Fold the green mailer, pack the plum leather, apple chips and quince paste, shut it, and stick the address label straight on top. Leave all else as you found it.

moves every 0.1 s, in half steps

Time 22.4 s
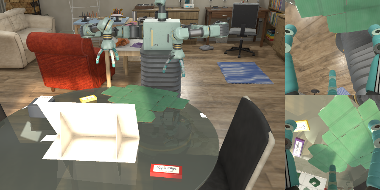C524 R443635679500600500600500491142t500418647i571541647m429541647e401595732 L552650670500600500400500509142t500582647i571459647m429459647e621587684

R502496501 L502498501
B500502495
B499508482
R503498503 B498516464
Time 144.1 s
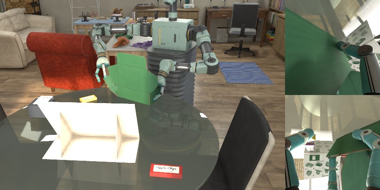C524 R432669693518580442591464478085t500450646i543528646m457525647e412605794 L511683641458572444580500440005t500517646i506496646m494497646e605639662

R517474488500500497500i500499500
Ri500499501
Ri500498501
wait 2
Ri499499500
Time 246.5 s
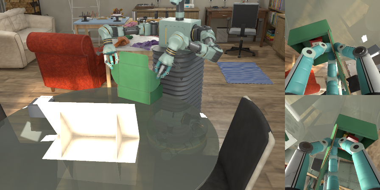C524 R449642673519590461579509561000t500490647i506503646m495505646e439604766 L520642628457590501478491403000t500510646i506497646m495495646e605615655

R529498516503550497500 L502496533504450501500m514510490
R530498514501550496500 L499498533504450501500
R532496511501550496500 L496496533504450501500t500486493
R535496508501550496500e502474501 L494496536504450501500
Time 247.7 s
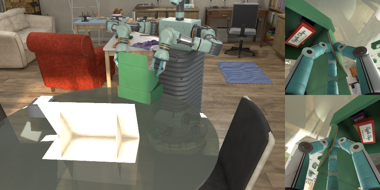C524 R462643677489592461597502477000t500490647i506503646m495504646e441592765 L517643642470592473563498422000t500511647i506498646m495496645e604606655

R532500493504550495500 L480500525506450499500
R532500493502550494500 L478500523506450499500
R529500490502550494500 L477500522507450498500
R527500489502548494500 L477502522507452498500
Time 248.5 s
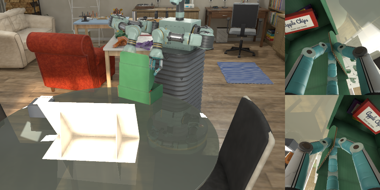C524 R470645676474591467577499436000t500490647i506504646m495504646e449583755 L513645648481591462591501458000t500511647i506497646m495496645e592597657

R520534535474496515500 L522534533475504518500
R519538534473494517500 L523538532473506517500
R517540532473494517500 L521540528474506515500
R517542530475494518500 L520542527473506514500
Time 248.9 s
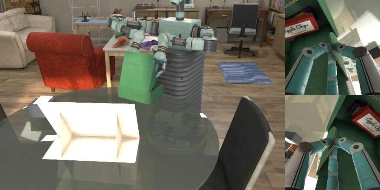C524 R472649681467583455578497438000t500490647i506504646m495504646e446586759 L516649652473583451590503456000t500510647i506497646m496496645e598603655

R514544527475494518500 L517544524473506514500
R514546524475494518500 L516544521473506514500
R511546522475494518500 L515546520473506514500
R510548519476494519500 L513546519473506514500
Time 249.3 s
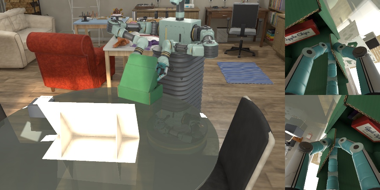C524 R474657685460570441581496441000t500490647i506504646m495504646e444593759 L519657656464571439588504452000t500511647i506497646m496496645e600611655

R509546518476494519500 L513544516473506514500
R507532511483496514500 L508532512481504510500
R505518507
L502504504496500502500
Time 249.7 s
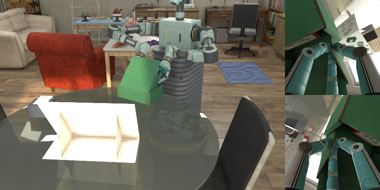C524 R475661686457561434582496443000t500490647i506504646m495504646e444601758 L520662657459562433587504450000t500511647i506497646m496496645e601619656

L500500503
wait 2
Rt500507496i492495495m507495495
R503498503t500501500i499500500m501500500
Rt500498500i501501500m499501500
Rt500498500i502501500m498501500
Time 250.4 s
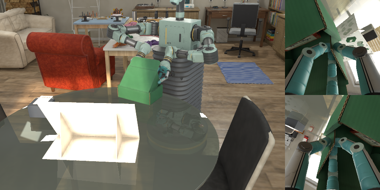C524 R475662687457561434582497443003t500488647i507504647m494505647e444601758 L520662657459561433587503450000t500511647i506497646m496496645e601619656

Rt500497499i503502499m497501499
R503494505t500493499i507504500m492504500
R515482523504498498500t500484499i514508500m485507500
R527466546508498496500t500485499
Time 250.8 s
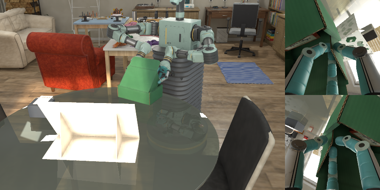C524 R476661688457562434582497443024t500477646i516509646m484510646e444601758 L520662657459561433587503450000t500511647i506497646m496496645e601619656

R539452563511496496500t500492500
R535448570515496494500t500500501
R497456573523498491500t500503500
R451468571531500484500t500502500
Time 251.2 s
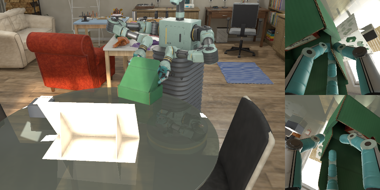C524 R480654699461570440583499445036t500474647i522513646m478513646e443591761 L521662657459561433587503450000t500510647i506497646m496496645e601619656

R410472566536502478500
R394468553536506472500
R404440519530514473500
R423412486522522474500t500496500i504503500m496502500
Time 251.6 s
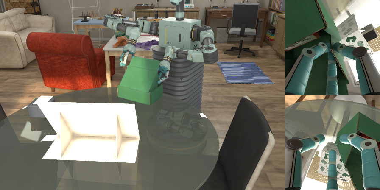C524 R464648707470585456580498441036t500474647i522513646m478513646e435586782 L520662657459561433587503450000t500511647i506497646m496496645e601619656

R442388460516528477500t500487500i512507500m488507500
R450380451516532477500t500479500i519511500m481511500
R454378446516532477500t500475500i523513500m477513500
R463382444516532477500t500473500i524514500m476514500
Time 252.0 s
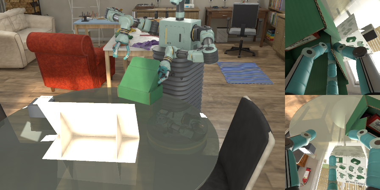C524 R456632700474591468570495429073t500455647i538522647m462522647e439574782 L520662657459561433587503450000t500510647i506497646m496496645e601619656

R501402436518530476500t500475500i525514500m475514500
R543428429519528477500t500472500i525514500m475514500
R582458425521522478500t500482500i518510499m482511499
R605480426519518480500t500491500i510506499m490506499
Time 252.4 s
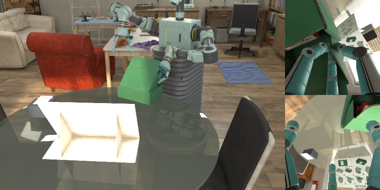C524 R462618688484597483556495417142t500420647i569540647m431540647e450564768 L520662657459561433587503450000t500510647i506497646m496496645e601619656

R615492429518514481500t500495499
R618498432518512481500
R618500432517512480500t500498499
R614504434515512481500
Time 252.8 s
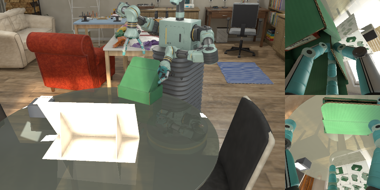C524 R479618678493600494550498414142t500417646i571541646m429541646e465562750 L520662657459561433587503450000t500510647i506497646m496496645e601619656

R597518445511510486500t500501500
R576534459508506491500e553544432 Lt500490495i487507492m511507493
R551550472 Lt500496499i496502498m504503498
R534554481 Lt500501500i501500500m499500500
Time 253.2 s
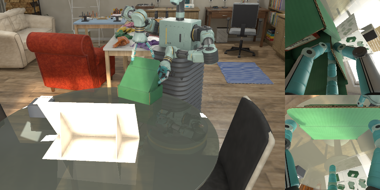C524 R494624669500600500546500411142t500418646i571541646m429541646e475567738 L521662657459561433587503450001t500511647i507497647m495496646e601619656

R518540491 Lt500502500i502499500m498499500
Lt500503499i503498499m497499499
Lt500504499i503498499m497498499
R500498503500500500500 Lt500512499i511493500m488494500
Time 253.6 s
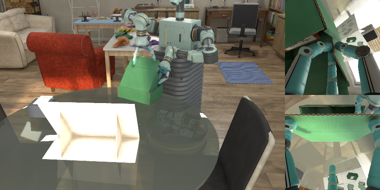C524 R496628668500600500546500411142t500418646i571541646m429541646e476570736 L520662657459562433587503450008t500515646i510495646m492494645e601619656

Lt500513500i513492501m485492501
Lt500509500
hold
Li503498500
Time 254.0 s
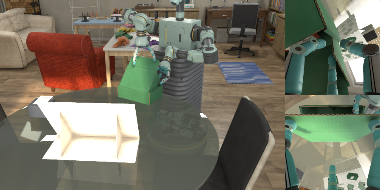C524 R495628668500600500546500411142t500418646i571541646m429541646e476570736 L520662657459562433587503450035t500526646i522488647m478487646e601619656

hold
L499498504
R499498504
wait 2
L515480523503502497500
L530462545506504492500
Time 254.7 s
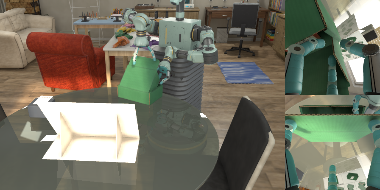C524 R495628668500600500546500411142t500418646i571541646m429541646e476570736 L521662658459562433587503450036t500526646i523487647m478487646e600619656

L543446564509506489500
L552444563512504489500
L568456528521504484500
L586470480528502479500
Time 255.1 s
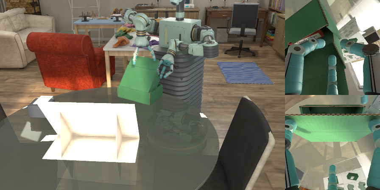C524 R495628668500600500546500411142t500418646i571541646m429541646e476570736 L529654667461569439585502448036t500526646i523487647m478487646e601609655

L591482437532506474500
R502498501 L577490416529512474500
L535496410516522477500
L493500411501534480500
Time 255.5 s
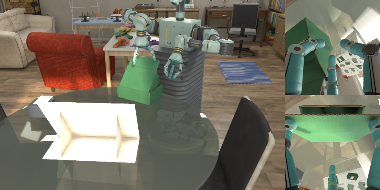C524 R496628668500600500546500411142t500418646i571541646m429541646e476571736 L541653657468581451583499445036t500526646i523487647m478487646e624607655

L461504416490542484500
L448504416483544486500
L448504416485546487500
L449504414483546486500t500504500i504497500m496498500
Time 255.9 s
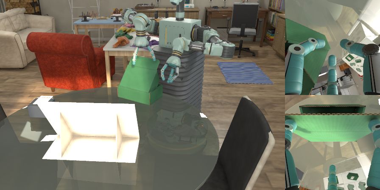C524 R495628668500600500546500411142t500418646i571541646m429541646e476571736 L535654641465583456566488426036t500526646i523487647m478487646e624612656

L451504415485546487500t500509500i508495500m492496500
L449504417483544486500
L447504423485544487500
L448504431486544486500
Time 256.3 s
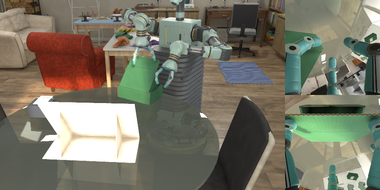C524 R495628668500600500546500411142t500418646i571541646m429541646e476570736 L526655627461582458544477413053t500535646i530483647m471483646e619615655

L445504447488546483500
L444502464490544481500
L443502484491544477500
R502502507 L442502501493542476500
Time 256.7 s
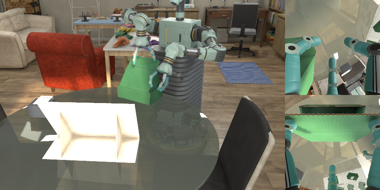C524 R495628668500600500546500411142t500418646i571541646m429541646e476570736 L517656619460584464519469407054t500535646i530482647m470483646e609616655

R509522520 L442502514496540473500
R519546537 L441502518497538472500
R526564547 L439500520496538471500
R527572549 L439502520496540471500
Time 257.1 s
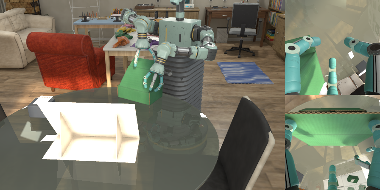C524 R498634672500600500546500411142t500418646i571541646m429541646e472572738 L508658621466590471492467406054t500535646i530482647m470483646e596613656

R527580546496500502500t500500501 L439502520496540471500
R527586546492500504500 L442504520497540472500
R525592542486500507500 L441504521497538472500
R522596536482500509500 L441508524498538475500
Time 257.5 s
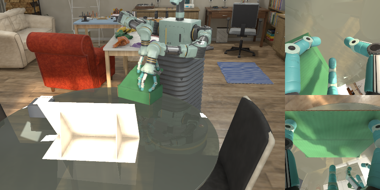C524 R502648679498600497546498411142t500418647i571541646m429541646e467576740 L498659624475594476466469411054t500535646i530482647m470483646e580611660

R516594528477500515500 L443530528498532477500
R512590523473500517500 L449556533498524483500
R507580514469500519500t500501500 L465566536
R503570505469500519500 L482556534
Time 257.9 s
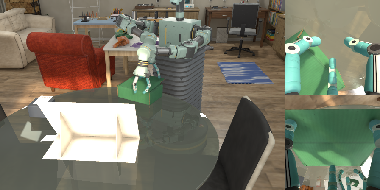C524 R504663682489598483546490412142t500418647i571541646m429541646e464581740 L489666629482596479449473418054t500535646i530482647m470483646e566613666

R498552496469500519500 L495532525
R496534492472498518500t500501500 L501514514
R493520486474498515500 L502502507
R493510489480500512500t500502500i499499501
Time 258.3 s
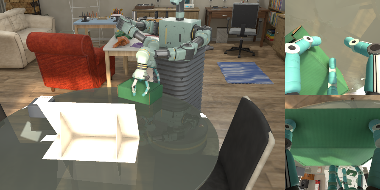C524 R503669681481593470548482414142t500417646i571541646m429541646e465584738 L489670631482596479449473418054t500535646i531483647m470483646e566616666

R500492503489500507500
R512476520499500502500t500504501i499500501 Li499498500
R523464535505500497500
R528460544509500495500 Li499497500
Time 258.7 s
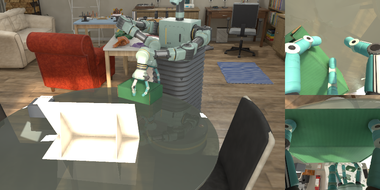C524 R505668683479591465548479415142t500418646i571541647m429541646e466582739 L488671632483596479449473418054t500535646i531484647m470483646e566616666

R528466544509500495500t500502501
R524474540509500495500t500500501
R515484526t500499500
R509490515
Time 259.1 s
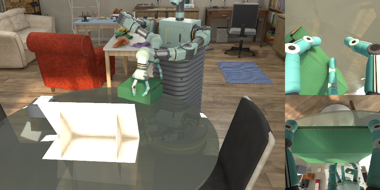C524 R508664689481593470548482414142t500419647i571541647m429541646e466577740 L489671632482596479449473418054t500535646i530483647m470483646e566616666

Rt500499499
Li499497500
hold
hold
Li500498500
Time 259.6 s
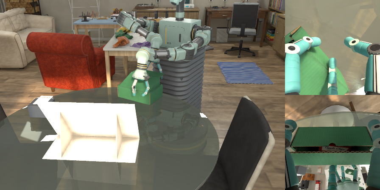C524 R509663690481594471548482414142t500418646i571541647m429541646e466576740 L489671632482596479449473418054t500535646i530482647m470483646e566616666

R500498500503500500500
R497492497512500495500
R494486492523500485500 L502498501i500499500
R490480487529500480500
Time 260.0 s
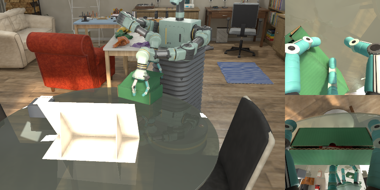C524 R509662690484596476547486413142t500418646i571541647m429541646e466576740 L489671632482596479449473418054t500535646i530482647m470483646e566616666

R489478485535500477500 L500498500
R489478485535498477500
R490478487532498480500
R492482488513498490500m500500501 Li500501500
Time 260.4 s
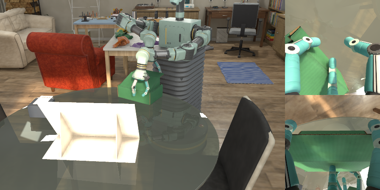C524 R507659687497600496547498412142t500418646i571541647m429541646e464579741 L488671631482596479449473418054t500535646i530481647m470483646e566616666

R495486491495500503500 L502496501
R495490491477500515500i500501500
R493492489471500520500
R491496485470500517500t500500501
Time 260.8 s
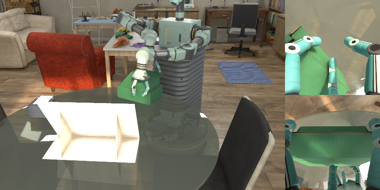C524 R506657685491599486547492412142t500417646i573540647m429541647e465577741 L488671631482596479449473418053t500535646i530483647m470483646e566616666

R487498479473500517500i498502500 Li500499500
R483502473479502513500i497502500
R479506469484502510500t500503501i496503500 L502498504m499497501
R478510467 Li500497500m499496501
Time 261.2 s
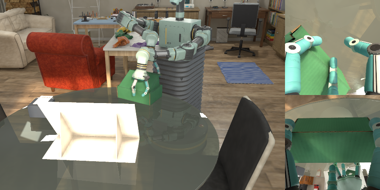C524 R503658681484596475548485414142t500416646i574539646m429541647e465576741 L488670631482596479449473418052t500535646i530485646m470486646e566616666

R477512465t500504502i495504501 Li500496500m499495501
R477512465500500500500i495504501 Li500495500m499495501
R478512464504500498500t500503501i494504501 Lm499494500
R478514464508500494500 Li500495500
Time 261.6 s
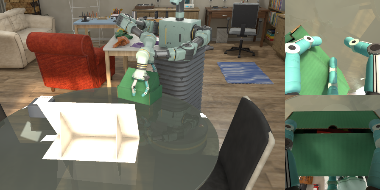C524 R499660676484596476548486414142t500419647i571541646m429541647e465579740 L488670631482596479449473418053t500535646i530484646m470484647e566616666

R478516464512502492500i495503501 Lm499494500
R478518464515502489500 Li500495501m499494501
R478516467516502490500i496502501
R485512477m501499500 Li500495501
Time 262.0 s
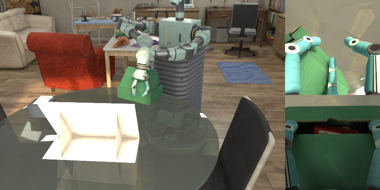C524 R496663671489598483548490413142t500420647i571542646m428542647e466585737 L488670631482596479449473418054t500535646i530483647m470483647e566616666

R492504488507502495500t500499500
Ri497501502m502499500 Li500496500
R500498500
Rt500499499
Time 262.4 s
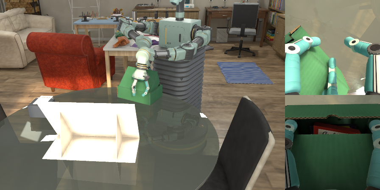C524 R495664669491599486547491412142t500419647i571543647m429541646e466587736 L488670631482596479449473418055t500535646i530482647m470482647e566616666

hold
Ri496500501
Li500498499
Ri497499500 L506482502500496500500
L513456500502492501500m500497499
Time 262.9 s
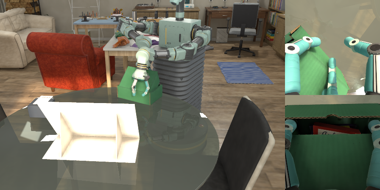C524 R495664669491599485547491412142t500418646i570541647m429541646e466587736 L489670631482596479450473418055t500535646i530481646m470480647e566616666

Ri497500501 L527438499506484505500
Ri498500501 L542436503511474509500i501500500m500502499
L553446508517464511500i500502500m500503500
Rm502499501 L559454510518458512500
